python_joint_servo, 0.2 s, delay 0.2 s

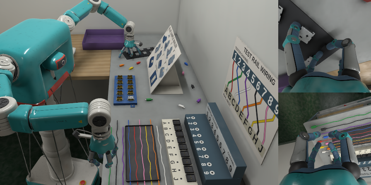R joints 74 71 -65 74 94 -93 -28, 523 -451 167, -1 0 -100, 68 73 0, 33, tips 0 -23 123, 22 0 123, 0 23 123, -23 0 123. L joints 47 100 -80 89 -75 55 -63, 336 629 14, 1 0 -100, 50 -87 0, 18, tips 0 16 111, 76 0 121, 0 -16 111, -80 0 120. Torso joints 492. Base. Camera 761 -992 870, -17 80 -58, 97 22 2
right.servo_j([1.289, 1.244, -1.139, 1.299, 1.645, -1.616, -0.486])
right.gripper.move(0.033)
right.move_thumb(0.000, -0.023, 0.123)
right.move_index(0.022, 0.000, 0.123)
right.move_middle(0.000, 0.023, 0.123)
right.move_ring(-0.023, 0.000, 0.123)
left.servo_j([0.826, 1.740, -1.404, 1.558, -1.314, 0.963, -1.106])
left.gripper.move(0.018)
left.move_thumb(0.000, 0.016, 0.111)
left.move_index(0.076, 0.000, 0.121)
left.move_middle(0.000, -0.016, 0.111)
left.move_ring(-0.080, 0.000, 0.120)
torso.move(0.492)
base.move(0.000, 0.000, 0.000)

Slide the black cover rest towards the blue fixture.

right.servo_j([1.289, 1.245, -1.139, 1.300, 1.645, -1.616, -0.486])
right.move_ring(-0.022, 0.000, 0.123)
left.servo_j([0.773, 1.856, -1.424, 1.795, -1.379, 0.868, -0.985])
left.gripper.move(0.003)
left.move_thumb(0.000, 0.007, 0.105)
left.move_middle(0.000, -0.001, 0.102)
left.move_ring(-0.078, 0.000, 0.121)
